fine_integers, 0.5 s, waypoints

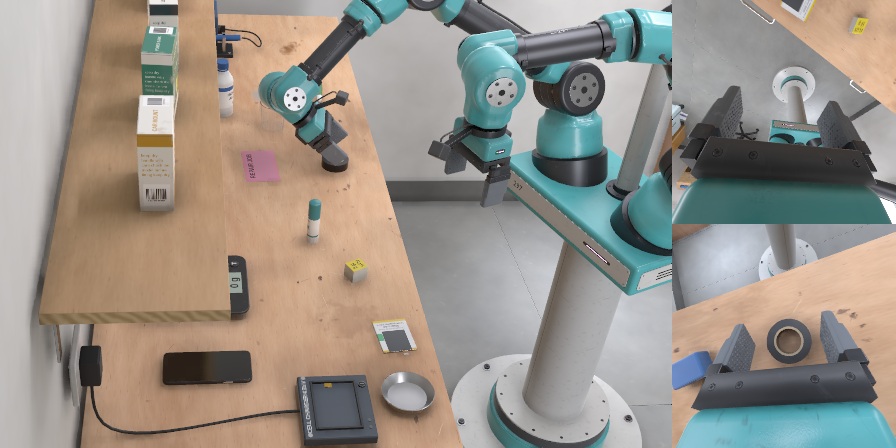R 576 -322 51, -64 37 -68, 50 87 -1, 82. L 661 249 334, 0 0 -100, 0 -100 0, 94. Camera 1564 1270 1200, -43 -68 -59, -87 48 8
57558,-32197,5072,-6051,-22469,-2589,8200,66080,24929,33362,31415,-2,5,9400

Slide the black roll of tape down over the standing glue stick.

57673,-32204,2678,-6049,-22489,-2589,4800,66087,24930,33357,31415,-2,2,9400
